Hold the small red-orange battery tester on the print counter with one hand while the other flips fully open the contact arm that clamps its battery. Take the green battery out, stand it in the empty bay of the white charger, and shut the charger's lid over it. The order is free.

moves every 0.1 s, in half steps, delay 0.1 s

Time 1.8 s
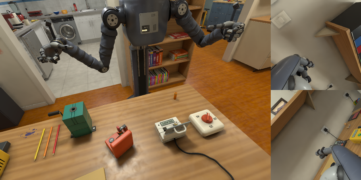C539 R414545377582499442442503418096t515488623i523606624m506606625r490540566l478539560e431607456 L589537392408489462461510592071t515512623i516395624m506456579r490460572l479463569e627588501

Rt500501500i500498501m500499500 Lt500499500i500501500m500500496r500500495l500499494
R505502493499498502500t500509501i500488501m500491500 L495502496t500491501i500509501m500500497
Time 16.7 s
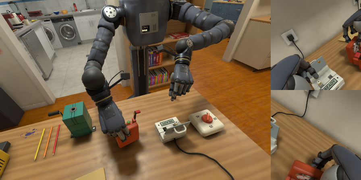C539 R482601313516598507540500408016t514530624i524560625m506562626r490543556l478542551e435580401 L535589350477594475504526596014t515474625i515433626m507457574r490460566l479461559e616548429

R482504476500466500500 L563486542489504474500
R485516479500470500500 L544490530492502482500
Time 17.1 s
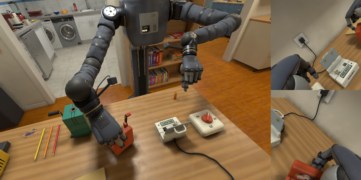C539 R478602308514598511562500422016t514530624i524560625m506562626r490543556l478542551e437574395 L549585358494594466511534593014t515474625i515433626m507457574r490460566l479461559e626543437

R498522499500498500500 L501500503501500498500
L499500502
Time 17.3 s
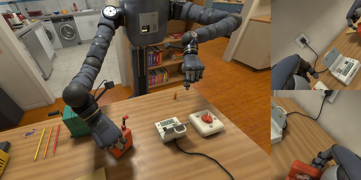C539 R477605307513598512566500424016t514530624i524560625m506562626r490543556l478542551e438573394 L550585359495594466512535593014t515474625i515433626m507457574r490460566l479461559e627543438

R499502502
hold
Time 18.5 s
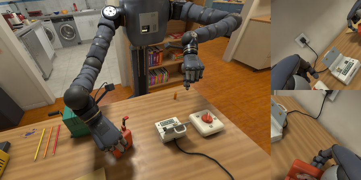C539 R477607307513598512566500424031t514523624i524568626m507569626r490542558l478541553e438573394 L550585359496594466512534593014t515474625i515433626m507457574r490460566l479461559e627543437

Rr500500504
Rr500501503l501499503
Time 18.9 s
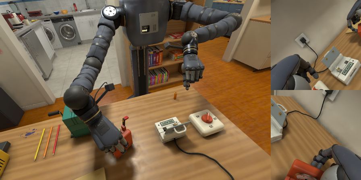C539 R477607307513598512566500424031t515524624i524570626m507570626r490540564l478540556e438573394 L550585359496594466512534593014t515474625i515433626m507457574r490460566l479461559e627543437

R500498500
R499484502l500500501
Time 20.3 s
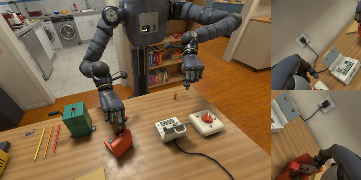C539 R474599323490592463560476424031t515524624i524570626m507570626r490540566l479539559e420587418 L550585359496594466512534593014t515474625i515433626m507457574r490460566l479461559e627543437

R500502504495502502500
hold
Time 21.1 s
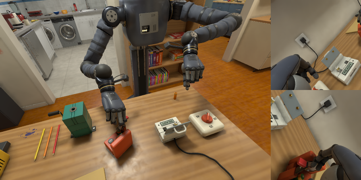C539 R474604324488591460560475424021t515530623i524565625m506566624r490540566l479539559e419589421 L550585359496594466512534593014t515474625i515433626m507457574r490460566l479461559e627543437

R500532500t500499501i500499500m500499501r500500501l500500501
R500530500t500504499i500497499m500497499r500500499l500501500
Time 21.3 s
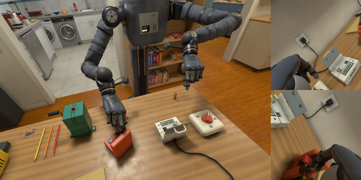C539 R474607324488591460560474424018t516531623i523564625m506564625r490540565l479539559e420591423 L550585359496594466512534593014t515474625i515433626m507457574r490460566l479461559e627543437

R500524500t501512496i499493498m500494498r500500497l500501498
R500520500t500498501i500501501m500501501r500500501l501500500
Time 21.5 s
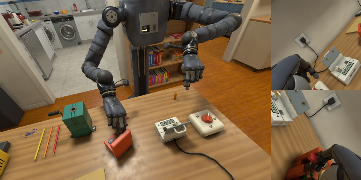C539 R474610324488591460560474424015t515533623i523562624m506563624r490540565l478539559e420591424 L550585359496594466512534593014t515474625i515433626m507457574r490460566l479461559e627543437

R502512501t499494502m500503501r500500502
R501506503t499491502i501504501r500500502l500500501
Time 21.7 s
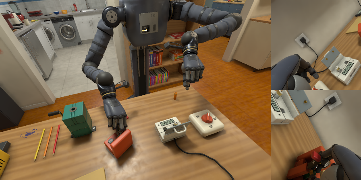C539 R474612324488591460560474424013t515534623i523562625m506562625r490540565l479539559e420592424 L550585359496594466512534593014t515474625i515433626m507457574r490460566l479461559e627543437

Rt500496501i501501500
Rt500499500m500501501
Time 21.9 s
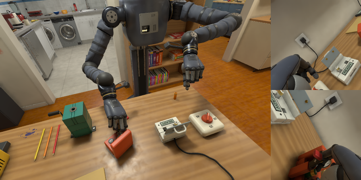C539 R474613324488591460560474424021t515529624i524564626m506564625r490540566l479539559e420592425 L550585359496594466512534593014t515474625i515433626m507457574r490460566l479461559e627543437

Rt500505500i500495500m500497501
Rt500506500m500495500
Rt500505500i500494500m500494500
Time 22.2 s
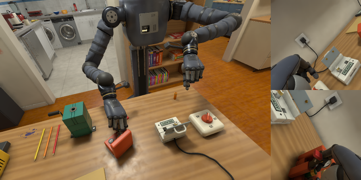C539 R474613324488591460560474424017t515531624i524562626m506563626r490540566l478539559e420592425 L550585359496594466512534593014t515474625i515433626m507457574r490460566l479461559e627543437

Rt500505500i500494500m500494500
Rt500505500i500494500m500494500
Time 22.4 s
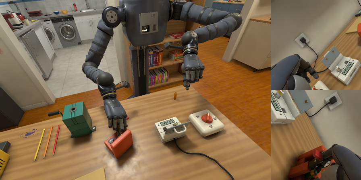C539 R474613324488591460560474424011t515534624i524559626m506560626r490540566l478539559e420592425 L550585359496594466512534593014t515474625i515433626m507457574r490460566l479461559e627543437

R500500500t500501499i500498499m500498499
Rt501507498i499497499m500497498r500500499
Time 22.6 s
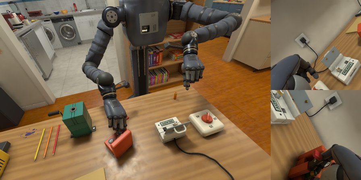C539 R474612324488591460560474424008t515534625i524557626m506558626r490540566l478539559e420592425 L550585359496594466512534593014t515474625i515433626m507457574r490460566l479461559e627543437

Rt502513496i498495498m499495497r500500497l501500498
R500498500t502517494i498493497m499493496
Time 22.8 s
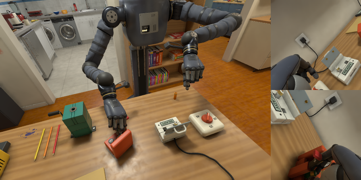C539 R474612324488591460560474424008t515534625i524557626m507557626r490540566l478539559e420592425 L550585359496594466512534593014t515474625i515433626m507457574r490460566l479461559e627543437

R500482500t502515495i498492497r500500497l501500497
R500462500t502515495i498491497m500493497r500500497
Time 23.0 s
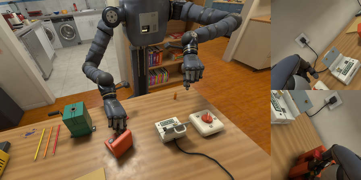C539 R474613324488591460560475424006t515536624i524557626m506557625r490540564l479539558e420592425 L550585359496594466512534593014t515474625i515433626m507457574r490460566l479461559e627543437

R500450500i498490497r500500497l500500498
R504444500500498500500r500500497l500500498
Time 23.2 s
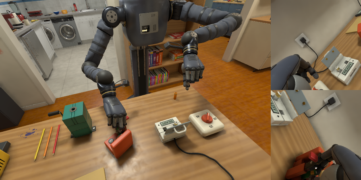C539 R474608324488591460560474424006t515536624i524557626m506556625r490540562l479540556e420590423 L550585359496594466512534593014t515474625i515433626m507457574r490460566l479461559e627543437

R513442501500496500500
R525444501500494500500r500501497l500501498
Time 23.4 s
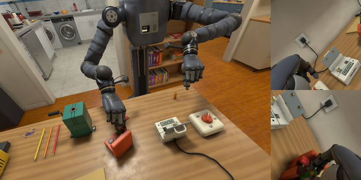C539 R474603324489591460560474425005t515536624i524557626m506556625r490540560l479540555e419589421 L550585359496594466512534593014t515474625i515433626m507457574r490460566l479461559e627543437

R548460504500488500500
R571478504500482500500m500494498r500501498l500501498
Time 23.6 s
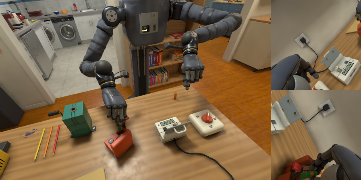C539 R477597324489591460562474426005t515536624i524556626m506556625r490540559l479540554e420588418 L550585359496594466512534593014t515474625i515433626m507457574r490460566l479461559e627543437

R584496505500480500500
R588506504500478500500r500501499l500501498
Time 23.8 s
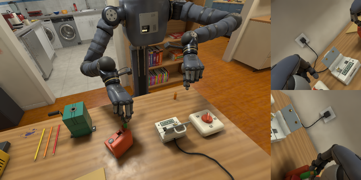C539 R484594324492591459567474430005t515536624i524556626m506556625r490541558l478541553e423587415 L550585359496594466512534593014t515474625i515433626m507457574r490460566l479461559e627543437

R588512504500478500500
R588510504498478499500
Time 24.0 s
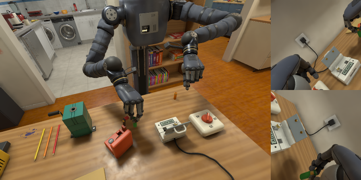C539 R494595325495591459572475436006t515536624i524556626m506556625r490541557l478541552e428588412 L550585359496594466512534593014t515474625i515433626m507457574r490460566l479461559e627543437

R588510504498478499500r499501499
R588512504500478500500
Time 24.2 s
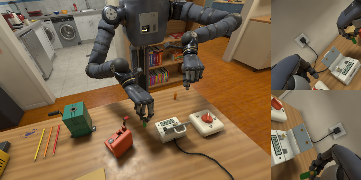C539 R504596325498591458577474442006t515536624i524556626m507556625r490542557l478542551e433588410 L550585359496594466512534593014t515474625i515433626m507457574r490460566l479461559e627543437

R582516504501480498500
R567524505501484498500
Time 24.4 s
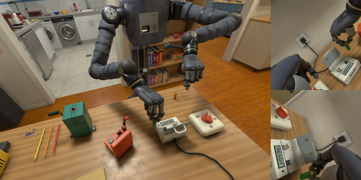C539 R513598326502591458582475448006t515536624i524556626m507556625r490542556l478542551e438589407 L550585359496594466512534593014t515474625i515433626m507457574r490460566l479461559e627543437

R539530504500490500500
R514530501
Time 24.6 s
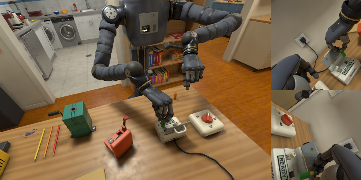C539 R521600326505591459585475453006t515536624i524556626m507556625r490543556l478542551e442589406 L550585359496594466512534593014t515474625i515433626m507457574r490460566l479461559e627543437

R502520501
hold
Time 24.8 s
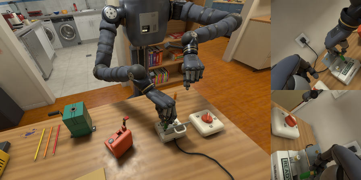C539 R523603326505591459586475455006t515536624i524556626m507556625r490543556l478542551e444590406 L550585359496594466512534593014t515474625i515433626m507457574r490460566l479461559e627543437

hold
hold
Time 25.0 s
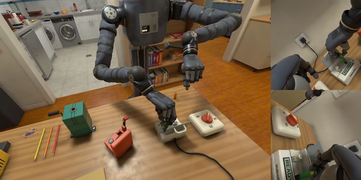C539 R523604326505591459586475455006t515536624i524556626m507556625r490543556l478542551e444590407 L550585359496594466512534593014t515474625i515433626m507457574r490460566l479461559e627543437

R500500500504500500500
R499502497514500503500
R499504497516500504500
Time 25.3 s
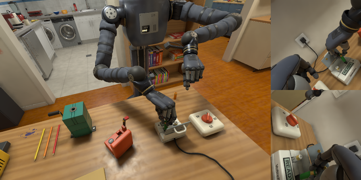C539 R523604326505591460585475455006t515536624i524556626m507556625r490543556l478542551e444590406 L550585359496594466512534593014t515474625i515433626m507457574r490460566l479461559e627543437

R501506498
R500510500
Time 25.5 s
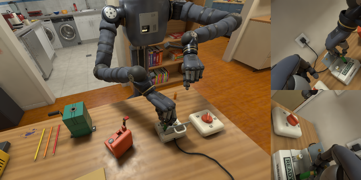C539 R523605326504594465586479453006t515536624i524556626m507556625r490543556l478542551e445588405 L550585359496594466512534593014t515474625i515433626m507457574r490460566l479461559e627543437

R499510502
R499510502
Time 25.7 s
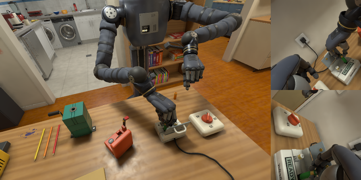C539 R523606326504594466586480453006t515536624i524556626m507556625r490543556l478542551e445588405 L550585359496594466512534593014t515474625i515433626m507457574r490460566l479461559e627543437

R500510500
R500512500
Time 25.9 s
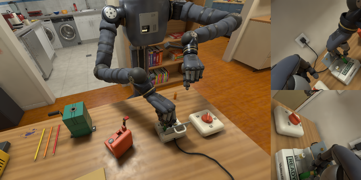C539 R523607326504594466586480453006t515536624i524556626m507556625r490543556l478542551e445589405 L550585359496594466512534593014t515474625i515433626m507457574r490460566l479461559e627543437

R500512500
R500512500
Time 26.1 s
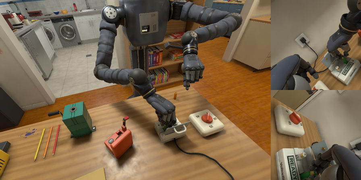C539 R523608326504594466586480453006t515536624i524556626m507556625r490543556l478542551e445589405 L550585359496594466512534593014t515474625i515433626m507457574r490460566l479461559e627543437

R500510500
R499510502
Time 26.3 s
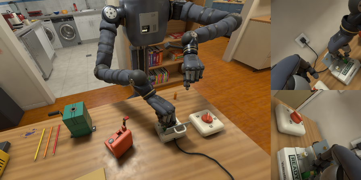C539 R523610326504594466586480453006t515536624i524556626m507556625r490543556l478542551e445589406 L550585359496594466512534593014t515474625i515433626m507457574r490460566l479461559e627543437

R499508502
R500508500
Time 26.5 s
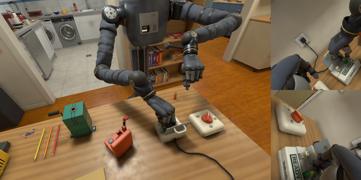C539 R523611326504594466586480453006t515536624i524556626m507556625r490543556l478542551e445590406 L550585359496594466512534593014t515474625i515433626m507457574r490460566l479461559e627543437

R500506500
hold
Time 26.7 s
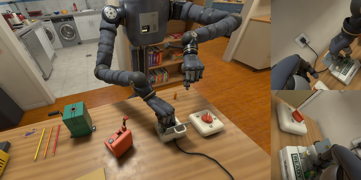C539 R523612326504594466586480453006t515536624i524556626m507556625r490543556l478542551e445590406 L550585359496594466512534593014t515474625i515433626m507457574r490460566l479461559e627543437

hold
Rt501508498i499495498m500497499
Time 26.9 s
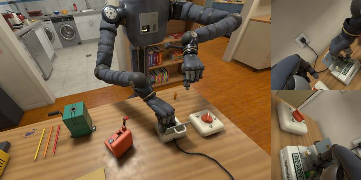C539 R523612326504594466586480453006t515536624i524556626m507556625r490543556l478542551e445590406 L550585359496594466512534593014t515474625i515433626m507457574r490460566l479461559e627543437

Rt501500500i500499500m500499500
Rt500499500i500502500m500502500
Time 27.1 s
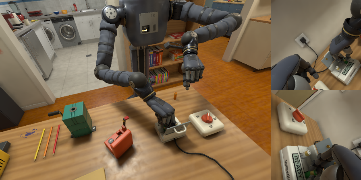C539 R523612326504594466586480453006t515536624i524556626m507556626r490543556l478542551e445590406 L550585359496594466512534593014t515474625i515433626m507457574r490460566l479461559e627543437

Rt500498500i500503500m500503500
Rt500497500i500504500m500504500
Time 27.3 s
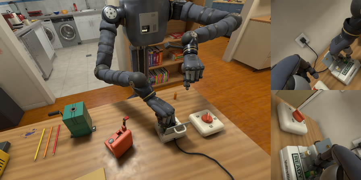C539 R523612326504594466586480453008t515534625i524557626m507557626r490543556l478542551e445590406 L550585359496594466512534593014t515474625i515433626m507457574r490460566l479461559e627543437

Rt500497500
Rt500499500i500503500m500503500r500499502l500499501
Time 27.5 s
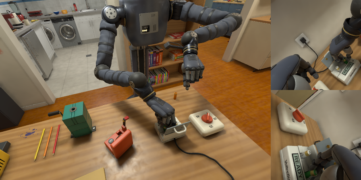C539 R523612326504594466586480453012t515533625i524560626m507559626r490543556l478542551e445590407 L550585359496594466512534593014t515474625i515433626m507457574r490460566l479461559e627543437

Rr500499504l500499504
Rl501498506
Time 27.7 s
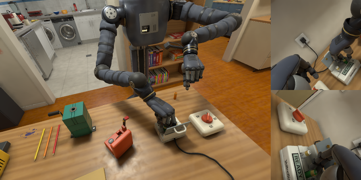C539 R523612326504594466586480453015t514531625i524562626m507561626r490542556l478541551e445590407 L550585359496594466512534593014t515474625i515433626m507457574r490460566l479461559e627543437

Ri499500500r500499506l500500504
Rl500500503
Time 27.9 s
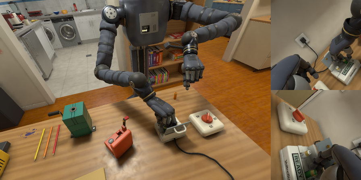C539 R523612326504594466586480453016t515532625i524563626m507562626r490541560l478540554e445590407 L550585359496594466512534593014t515474625i515433626m507457574r490460566l479461559e627543437

Rr500499505
R497488501r500500502l501500502
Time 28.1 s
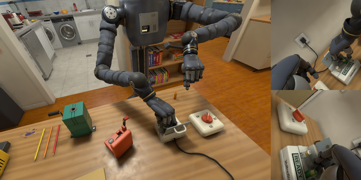C539 R523612326504594466586480453016t515532625i523562626m507562626r490541563l478540556e445590407 L550585359496594466512534593014t515474625i515433626m507457574r490460566l479461559e627543437

R497466501r500500502
R499440502502506494500
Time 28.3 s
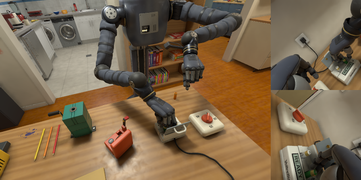C539 R523611326504594466586480453016t515532625i523562626m507562626r490540565l478540558e445590406 L550585359496594466512534593014t515474625i515433626m507457574r490460566l479461559e627543437

R499422502504516489500l500499501
R498414499506522485500
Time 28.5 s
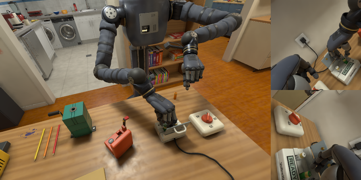C539 R523605327505594466585479452016t515532625i523562626m507562626r490540566l479540558e445589405 L550585359496594466512534593014t515474625i515433626m507457574r490460566l479461559e627543437

R498416495507524483500
R496436481505526483500
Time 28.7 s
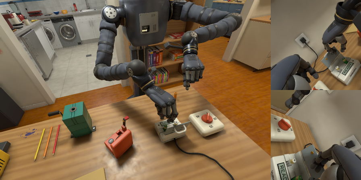C539 R523596327507594468579475444016t515532625i523562626m507562626r490540566l478539559e446588404 L550585359496594466512534593014t515474625i515433626m507457574r490460566l479461559e627543437

R493466463505530481500
R492490450508530480500
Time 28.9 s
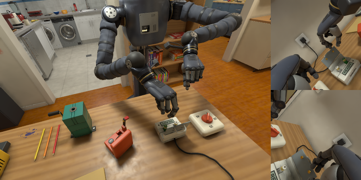C539 R522588324511594469569470435016t515532625i523562626m507562626r490540566l478539559e449587402 L550585359496594466512534593014t515474625i515433626m507457574r490460566l479461559e627543437

R491506445506530479500
R493524457504524484500
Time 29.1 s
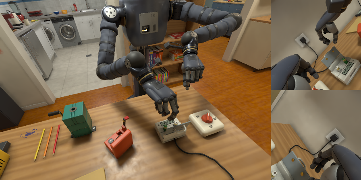C539 R522587320514594470562468428016t515532625i523562626m507562626r490540566l478539559e450587402 L550585359496594466512534593014t515474625i515433626m507457574r490460566l479461559e627543437

R496544477501514492500
R497554492
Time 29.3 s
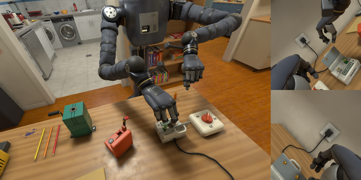C539 R521589315518594471552466422016t515532625i523562626m507562626r490540566l478539559e453587402 L550585359496594466512534593014t515474625i515433626m507457574r490460566l479461559e627543437

R498556499
R497540507500500500500
